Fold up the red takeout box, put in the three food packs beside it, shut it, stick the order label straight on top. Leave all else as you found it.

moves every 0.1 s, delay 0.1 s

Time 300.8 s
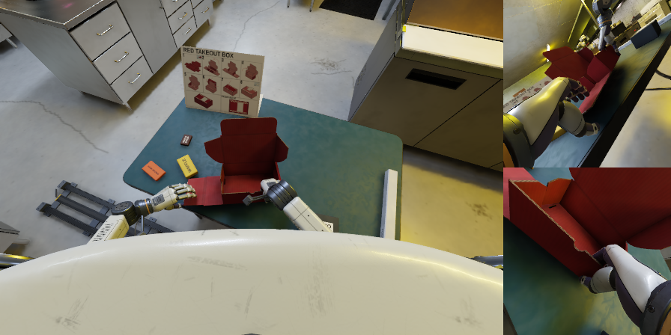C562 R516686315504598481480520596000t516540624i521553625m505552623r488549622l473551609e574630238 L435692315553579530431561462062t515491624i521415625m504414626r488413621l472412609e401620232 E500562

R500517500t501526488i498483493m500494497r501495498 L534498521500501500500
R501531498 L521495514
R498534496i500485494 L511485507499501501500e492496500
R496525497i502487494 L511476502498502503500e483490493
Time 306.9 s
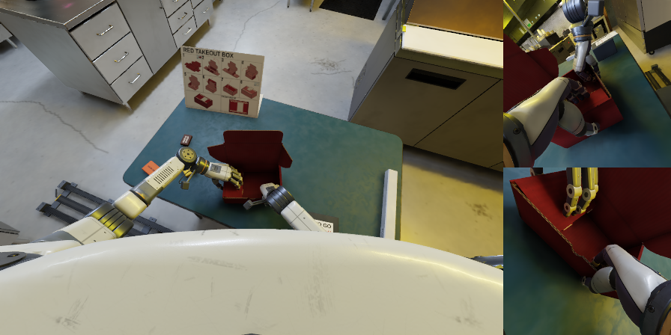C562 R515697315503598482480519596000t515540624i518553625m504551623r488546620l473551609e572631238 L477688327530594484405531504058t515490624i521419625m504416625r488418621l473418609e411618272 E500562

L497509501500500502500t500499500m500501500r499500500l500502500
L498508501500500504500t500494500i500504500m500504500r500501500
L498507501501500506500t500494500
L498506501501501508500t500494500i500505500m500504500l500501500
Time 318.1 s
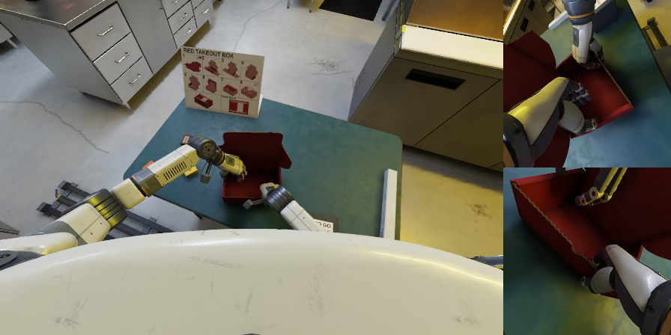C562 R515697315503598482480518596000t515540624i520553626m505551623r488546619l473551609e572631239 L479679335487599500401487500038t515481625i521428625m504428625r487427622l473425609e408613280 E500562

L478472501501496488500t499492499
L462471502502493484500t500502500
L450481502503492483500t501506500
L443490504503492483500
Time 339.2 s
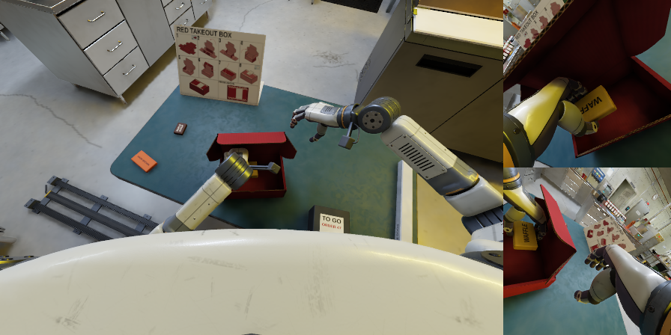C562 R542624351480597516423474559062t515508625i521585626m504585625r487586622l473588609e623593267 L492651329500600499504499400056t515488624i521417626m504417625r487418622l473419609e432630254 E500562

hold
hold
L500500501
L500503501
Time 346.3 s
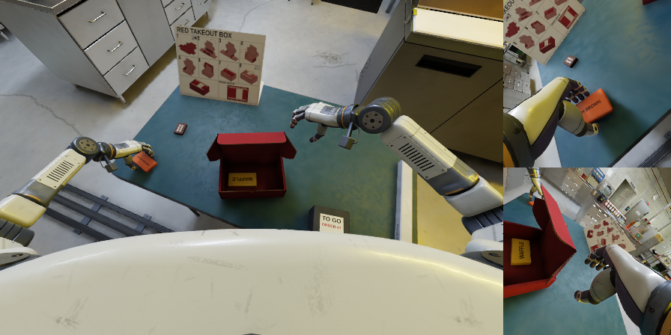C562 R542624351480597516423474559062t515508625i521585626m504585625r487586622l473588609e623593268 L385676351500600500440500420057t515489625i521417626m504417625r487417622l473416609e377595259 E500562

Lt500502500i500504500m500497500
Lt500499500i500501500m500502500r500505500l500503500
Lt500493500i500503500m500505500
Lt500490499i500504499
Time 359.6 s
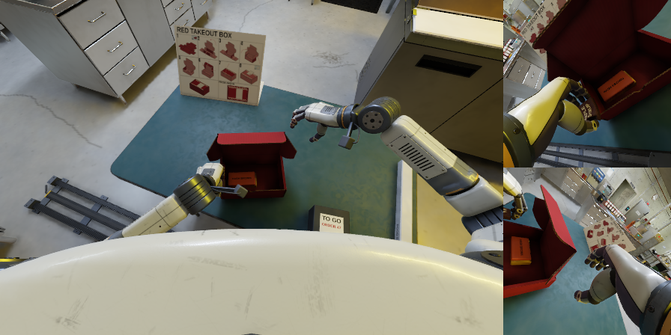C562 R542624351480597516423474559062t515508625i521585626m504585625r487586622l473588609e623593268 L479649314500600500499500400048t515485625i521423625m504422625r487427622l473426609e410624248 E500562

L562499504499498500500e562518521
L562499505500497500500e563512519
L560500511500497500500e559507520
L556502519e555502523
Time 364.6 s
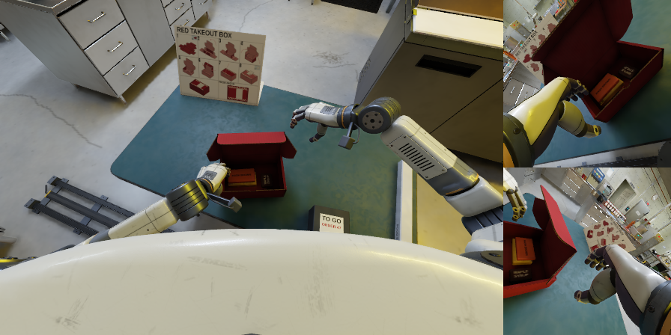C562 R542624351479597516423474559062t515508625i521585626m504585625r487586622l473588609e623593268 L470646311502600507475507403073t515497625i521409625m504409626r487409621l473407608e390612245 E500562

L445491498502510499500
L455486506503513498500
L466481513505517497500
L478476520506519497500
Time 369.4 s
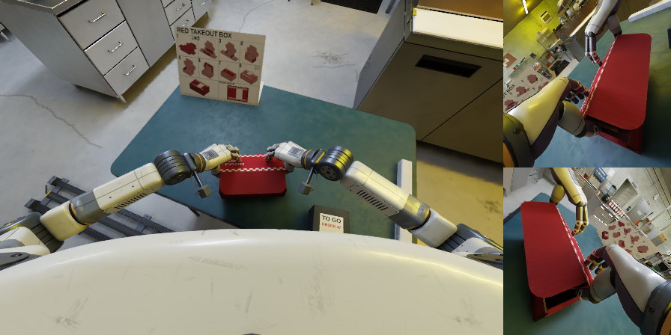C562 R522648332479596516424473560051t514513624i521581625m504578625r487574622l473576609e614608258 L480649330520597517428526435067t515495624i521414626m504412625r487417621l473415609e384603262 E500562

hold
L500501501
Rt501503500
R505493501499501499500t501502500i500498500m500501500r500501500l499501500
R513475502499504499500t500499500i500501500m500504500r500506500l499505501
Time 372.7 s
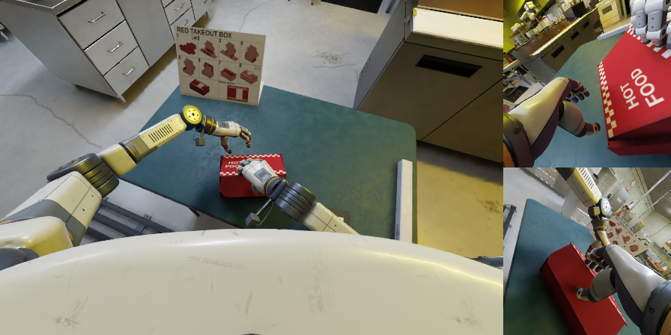C562 R498641314481595524442469575053t516516625i521586626m504581625r487579622l473581609e588626241 L490661359527595486406523476063t515492624i521414626m504414625r487414621l472411609e414600298 E500562

R501504503506500505500t499499500 L525515481499507503500
R502505506510500508500 L512507488
R503506509514500510500t499499500 L502502498
R503504512515500511500t499495500i500501500m500506500r500507500l500503501
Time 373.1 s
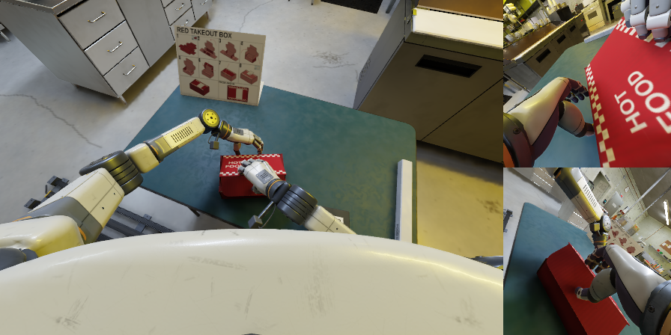C562 R498642315476592531444461573053t516514625i521584626m504580625r487578622l472579609e591625238 L498666354523596482403520484063t515492624i521414626m504414625r487414621l473412609e418601299 E500562

R502504513512499509500t499496500i500500499m500504500l500508500
R501503513508499506500t498494499i500503499m500505500r500508500l501508500
R501503510504500503500
Rt497496499i500502500l500502500
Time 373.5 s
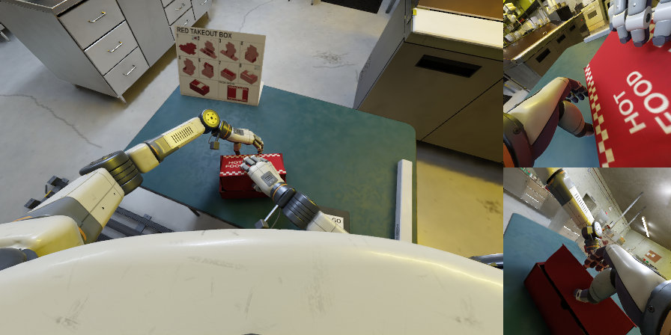C562 R498643320465583544449444565062t517508624i521585625m504585625r487585622l472587609e592624233 L498666355523596482403520484063t514492624i521414626m504414625r487414621l473412609e418601299 E500562

Rt497498500l500501500
R500501501501500500500
hold
Rt496500500 Lt502500500
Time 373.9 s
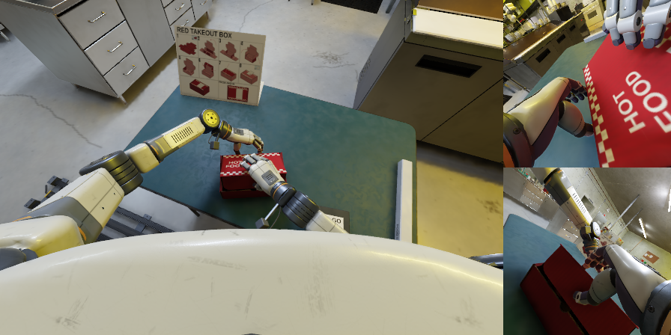C562 R498643321465582545450443565065t516506624i521586625m504586625r487586622l473589609e592624232 L498666355523596482403520484063t514492624i521414626m504414625r487414621l473412609e418601299 E500562

R500501503498500498500
R499504507493499494500t496501500 L501500502
R498506511487499490500 L502501504500499500500t503500501
R497508512484499487500t496502500
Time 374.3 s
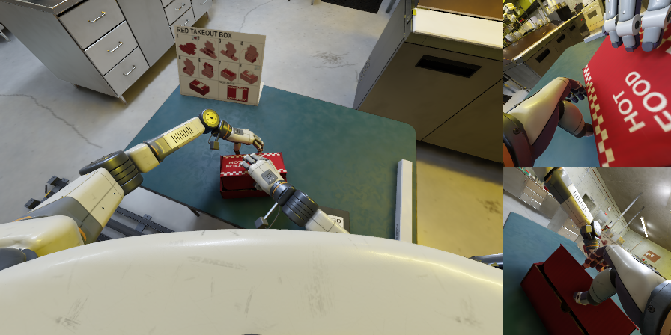C562 R498644322467585542448447567065t516506624i521586625m504586625r487586622l473589609e592624235 L498666355523596482403520484063t514492624i521414626m504414625r487414621l473412609e419601300 E500562

R496508510485499488500 Lt503499500
R497510505489499491500t497503500 L500500500
R499512499
R501514493501500501500t498504500 Lt502498500
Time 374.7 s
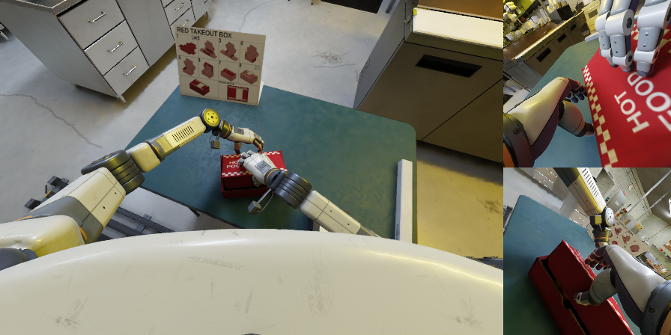C562 R498647324480595525441468574066t514505624i521586625m504586625r487586622l473589609e590625249 L498666356523596483404520483063t515493624i521414626m504414625r487414621l473412609e419601300 E500562

R503514489505500504500t499504500
R506513485505500504500
R507511484502499501500t499504501
R505512484496499497500 Lt501499500
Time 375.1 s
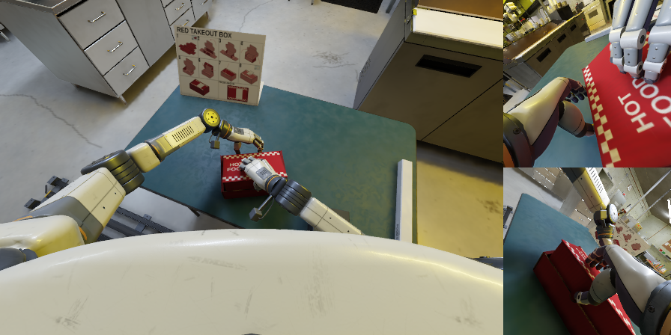C562 R498651321478593528442464574066t514507624i521589625m504587625r487586622l473589609e591625243 L498666355523596482404520483063t516492624i521414626m504414625r487414621l473412609e419601300 E500562

R503514486490499493500t500503501i500496501 Lt499500500
R501516490487500490500i500495501 Lt498501500
R501513494488500491500t502499499m500498500
R500509496493500494500t502498499
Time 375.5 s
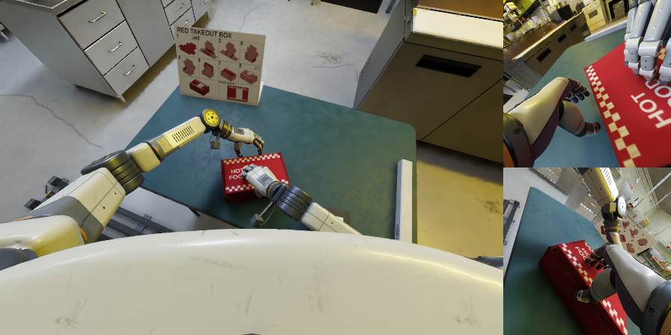C562 R500657315486597518440477576062t513510625i521586626m504588625r487586622l473589609e591625244 L498666355523596483404520483062t516491624i521414626m504414625r487414621l473412609e419601299 E500562

Rm500497500
Rm500497500
Rt500499500i501499499m500496500
R500500501t500504500i500498499m500495500r500497500l500499500 L500499500t500497500i500503500m500504500r500504500l500504500
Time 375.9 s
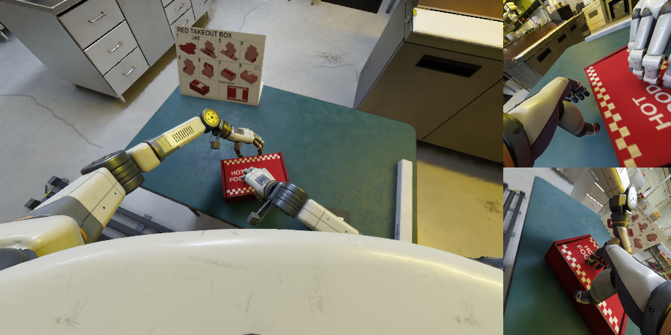C562 R501658314489598514439482577063t515508624i521585626m504587625r487586622l473589609e590625245 L498666355523596483404520483063t515492624i521414626m504414625r487414621l473412609e419601300 E500562

R500494501t500513500i500489499m500488500r500488500l500490500 L499485501501500502500t500488500i500511500m500512500r500512500l500513500e490491503
R501487500i500488500m500488500l500490500 L497467502503499504500i500511500m500512500r500512500e479481507
R507477491504504501500t500511500i500488500m500488500r500488500l500490499 L494452503505499506500t500489500i500512500m500511500r500511500l500510500
R516473479510509503500t500509500i500490500m500488500r500489500l500490499 L490451500506499507500t500497500i500506500r500505500
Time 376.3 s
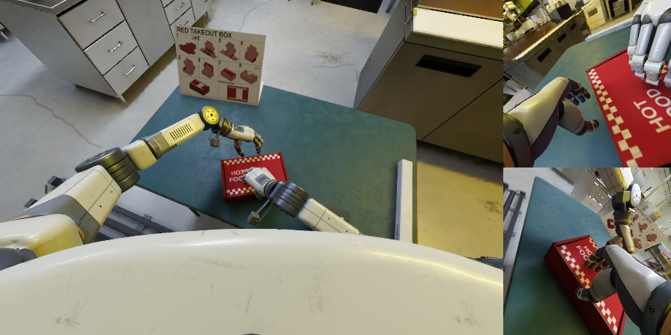C562 R501655314489598514439482577041t515519624i521574625m504576625r487576622l473579610e591625244 L498658356520597485403518483042t515482625i521424626m504425625r487425621l473424609e413596301 E500562

R525480464514513504500t500508500i500496500m500495500r500494500l500490500e516488432 L481462491506499508500t500498500i500505500r500503500
R530492454516514504500t500502500i500496500m500495500r500495500l500495500e516478414 L470477480505499508500t500501500i500501500
R531502449516514503500t500503500m500497500l500497500e511468403 L462491473505499507500t500496499i500504499m500502499
R530505449516514503500t500504499i500497500 L460497472505499506500t500499500i500501500m500501500
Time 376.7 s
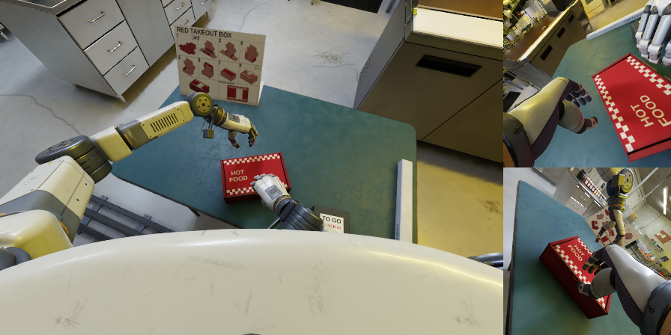C562 R509649304488595530451468581026t515527624i521567625m504569625r487568622l473569609e595621224 L491646353511599492402510483035t515479625i521430626m504429625r487429621l473427609e403589300 E500562

R527504454514512503500t500501500i500499500m500499500 L463499474504499506500t500496499i500502499
R523504459512510502500t500501500e481454421 L469499478503499506500t500499500i500499500
R521505464510509501500t500499500e488460446 L473499481503499505500i500499500
R522508463510509501500e510467474 L480500486502500504500
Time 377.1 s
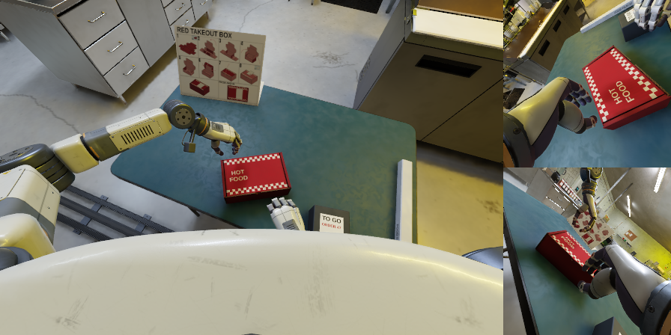C562 R520650288491587548466452581022t515528624i521565625m504566625r487566622l473569609e594605190 L477645344504600498402503481030t515476624i521432625m504430625r487429621l473427609e390585292 E500562

R525507460512510502500e530474497 L488500492
R528505455514512503500e534478505
R530504452515513504500
R530505450516514504500e516490505
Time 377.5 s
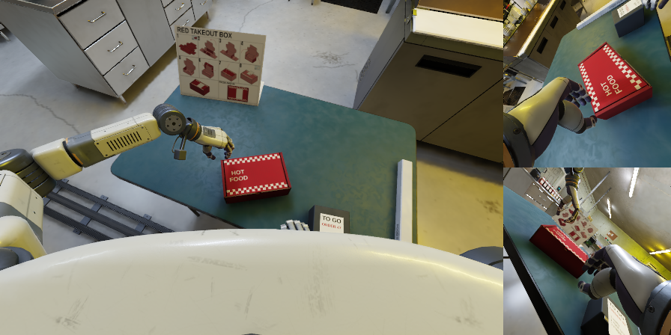C562 R529652273496579561478440577023t515528624i521565625m504566625r487566622l473569609e601594184 L471645340500600500402500481031t515476624i521431625m504430625r487429621l473427609e385583288 E500562

R530506450516514504500e508496504
R532507456516514504500e504504507
R535510469516514503500e498509505
R540514486516515503500e494514506
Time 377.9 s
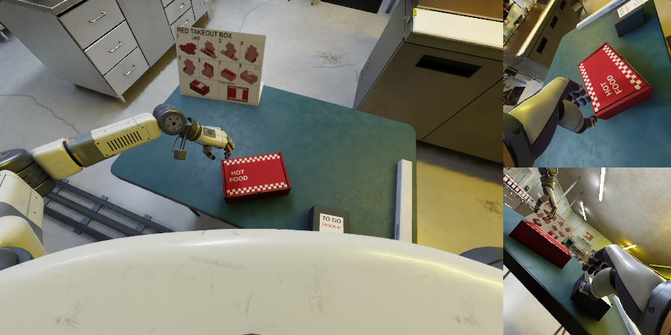C562 R543654254505563578496423563023t515528624i521565625m504566625r487566622l473569609e605592187 L472645340500600500402500481031t515476624i521431625m504430625r487429621l473427609e385583288 E500562

R544518505515515503500
R541518516513513503500
R527513517508509501500
R512505512503504500500
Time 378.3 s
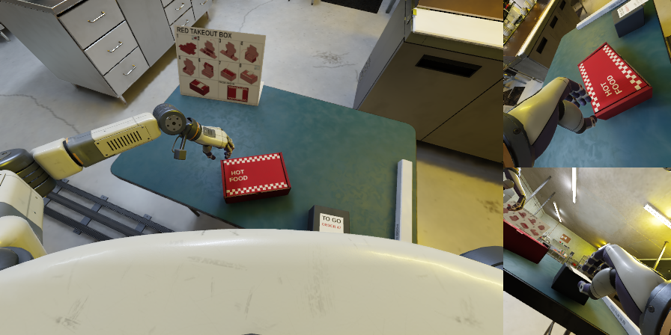C562 R557659254515549586508413548023t515528624i521565625m504566625r487566622l473569609e603597189 L472645340500600500402500481031t515476624i521431625m504430625r487429621l473427609e385583288 E500562

hold
hold
hold
R504501513t500504500i500496500m500495500r500494500l500495500
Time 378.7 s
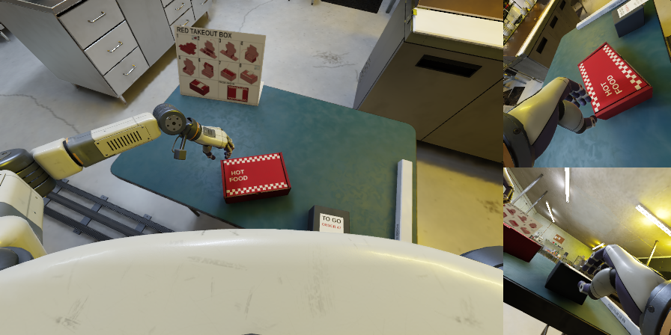C562 R560660257518547587509412546023t515528624i521565625m504566625r487566622l473569609e602599190 L471645340500600500402500481031t515476624i521431625m504430625r487429621l473427609e385583288 E500562

R506501524500501500500
R506500523i500496500m500495500r500494500
Rt500503500i500495500m500494500r500494499l500496500
Rt500503500m500495500r500494500l499496500
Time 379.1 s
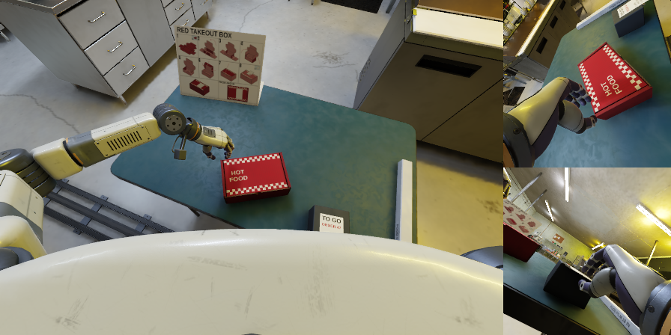C562 R561660263519547586510412546015t515532624i521561625m504561626r487560622l473564609e604600192 L471645340500600500402500481031t515476624i521431625m504430625r487429621l473427609e385583288 E500562

Ri500495500m500494500r500494500l499496500
Rt500503501i500495500m500494500r500495500l500496500
Rt500503501i500495500m500494500r500496500l500495500
Rt500504500i500495500l500495500
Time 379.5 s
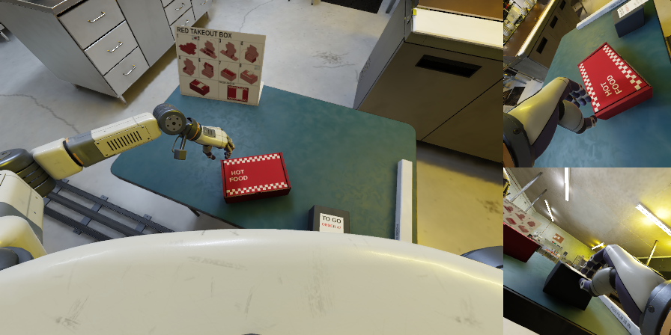C562 R562660264519547586510412546006t515534624i521556625m504555626r487554622l472559609e604600193 L472645340500600500402500481031t515476624i521431625m504430625r487429621l473427609e385583288 E500562

Rt500506500i500496500m500499499l500495500
Rt500506500i500498500m500500499
R500499500t500507500
R501489501t500506497i499495498m500495498r501495499l500495500
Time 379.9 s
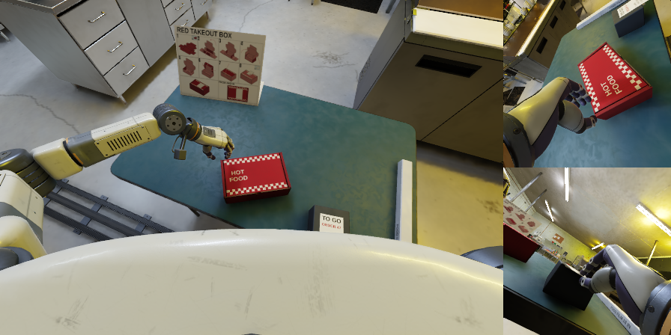C562 R561660263519547586510412546001t515537625i521553626m504554626r487552622l472554609e604600193 L472645340500600500402500481031t515476624i521431625m504430625r487429621l473427609e385583288 E500562

R501475501t501511495i499492497m500494498
R501458501500498500500t501514494i499490496m501493498r501496498
R499447500500496500500m501496498r500498499
R496444510500494500500
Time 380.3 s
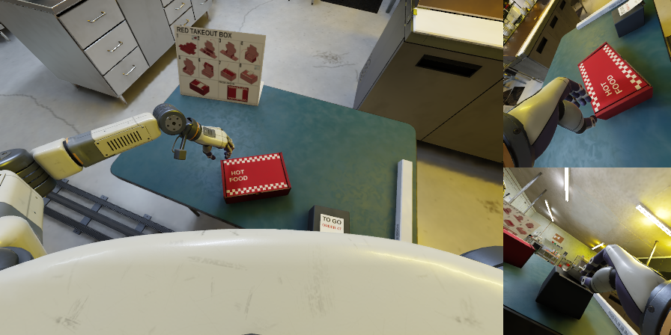C562 R562652263518547586509412546000t515540624i521552626m504551625r488548621l472549609e608595192 L472645340500600500402500481031t515476624i521431625m504430625r487429621l473427609e385583288 E500562

R491450522500494500500t501513495m500496498e528482518
R486466538501494500500i499491497e518500523
R481482549501494500500
R479494556501494500500
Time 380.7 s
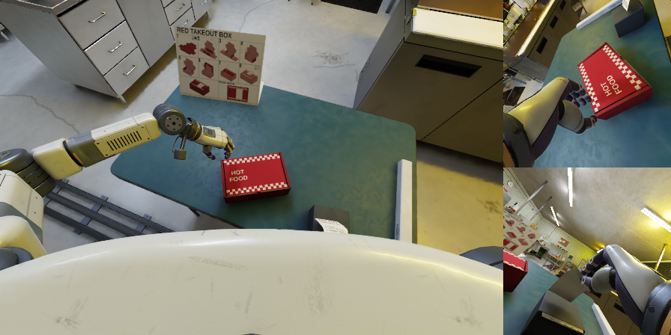C562 R557633273511547587506412547000t516541624i521552626m504551625r488547621l472549609e618589199 L471645340500600500402500481031t515476624i521431625m504430625r487429621l473427609e385583288 E500562

R478498557500494500500
R478499558500494500500e484530514
R477500558500494500500
R478500557500495500500
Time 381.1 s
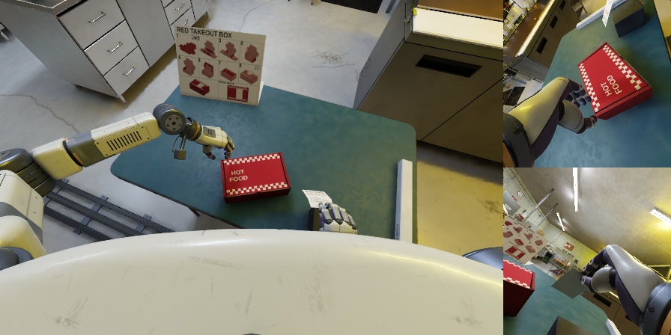C562 R549631295504547588502412547000t515540624i520551626m504551625r488547621l472549609e613600205 L471645340500600500402500481031t515476624i521431625m504430625r487429621l473427609e385583288 E500562

R478500557500495500500
R478500557500494501500
R475500555500494501500
R466502547500494500500
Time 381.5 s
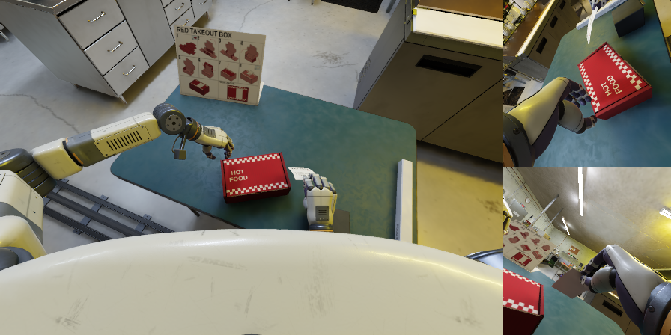C562 R541631313499547588499412547000t515540624i520551626m504551625r488547621l472549609e608609212 L471645340500600500402500481031t515476624i521431625m504430625r487429621l473427609e385583288 E500562

R455502534500494500500
R446504517500494500500
R441504504499494500500
R439505497499494500500
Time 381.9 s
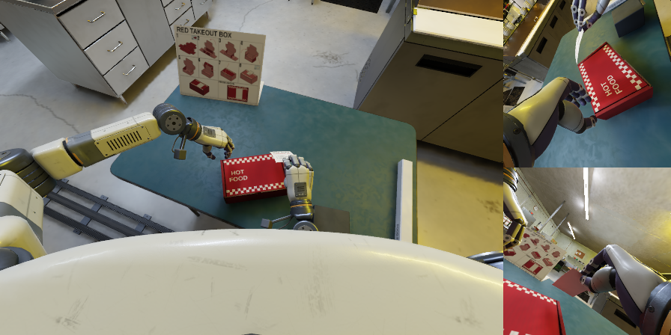C562 R525631327492546588496411546000t515540624i520551626m504551625r488547621l472549609e595621222 L471645340500600500402500481031t515476624i521431625m504430625r487429621l473427609e385583288 E500562

R443504496500495500500
R460503498
R480503499
R494502499
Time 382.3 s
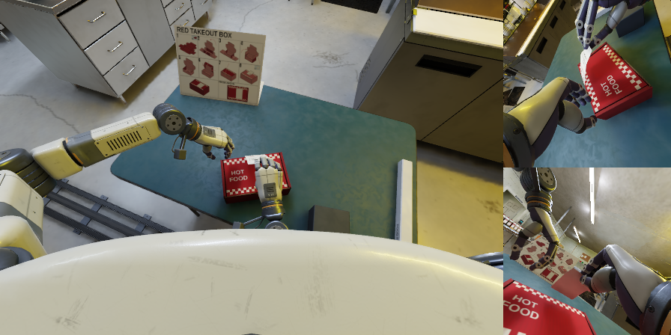C562 R504633326487547588493412546000t515540624i520551626m504551625r488547621l472549609e581627225 L472645340500600500402500481031t515476624i521431625m504430625r487429621l473427609e385583288 E500562

hold
hold
hold
Rt500512495i500491496
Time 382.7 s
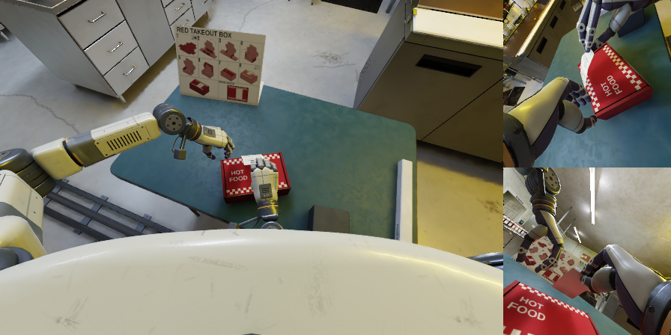C562 R503633326487547587493412546000t515540624i520551626m504551625r488547621l472549609e580627225 L471645340500600500402500481031t515476624i521431625m504430625r487429621l473427609e385583288 E500562

R501506499
R503516496
R504523493 L510502500
R503525489 L528504500
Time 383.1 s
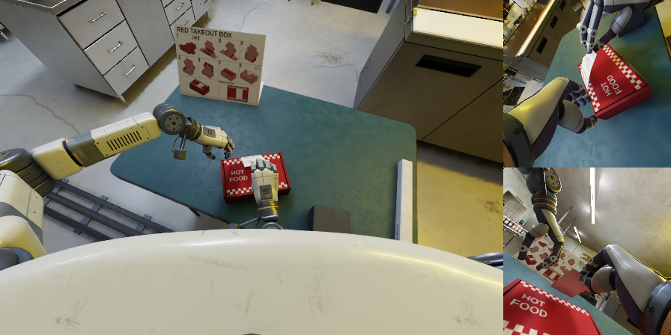C562 R503637325487547587493412546000t515540624i522550625m504551625r488547621l472549609e581627225 L472645340500600500402500481031t515476624i521431625m504430625r487429621l473427609e385583288 E500562

R502525488 L545506500
R502525487 L552507501e533512524
R502524488 L552507501
R501523490 L551506501
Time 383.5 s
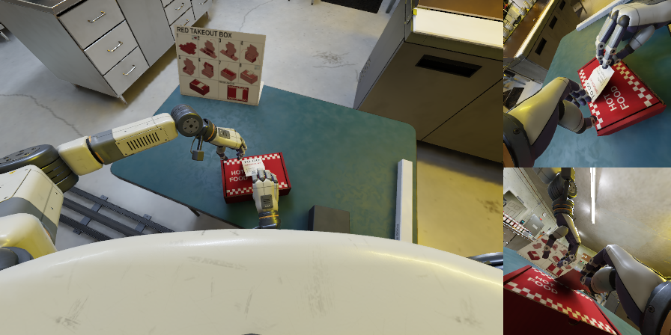C562 R504645321487547588493412546000t515540624i522550625m504551625r488547621l472549609e582627225 L485647340500600500402500482031t515476624i521431625m504430625r487429621l473427609e393587294 E500562

R500519493 L541505500
L524503500
hold
R500500500
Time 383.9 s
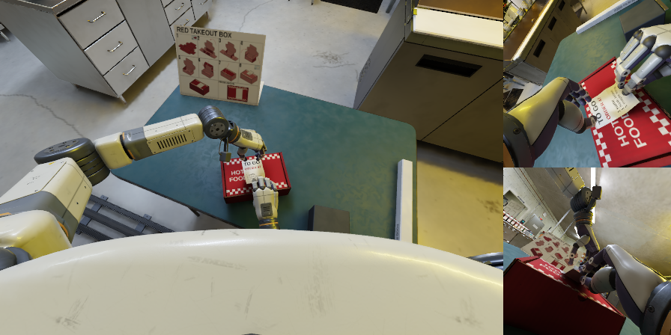C562 R504652318487547588493411546000t515540624i522550625m504551625r487548621l472549609e582627225 L500649341500600500402500481031t515476624i521430625m504430625r487429621l473427609e404590300 E500562

hold
Rt500509497i499495498m500497498 L500502500
Rt500503499i500498499m500499499 L501512499
R500499501t500499500i500501500m500501500r500501500l500501500 L502522499
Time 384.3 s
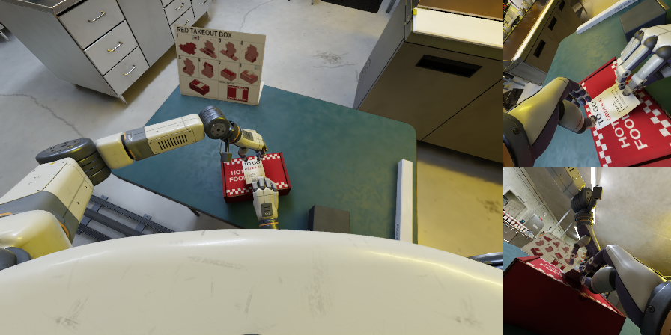C562 R504652318487547587493412546000t515540624i522550625m504551625r487548621l472549609e582627225 L501649341500600500402500481031t515476624i521430625m504430625r487429621l473427609e405591300 E500562

R500497502t500497500i500503500m500503500r500504500l500504500 L502526498
R500496502t500495500i500505500m500505500r500506500l499505500 L501520500
R500496502t500487500i500515500m500513500r500513500l499518501 L500504500
R500497502t500486500i500512500l500515500 L499493498m500499500
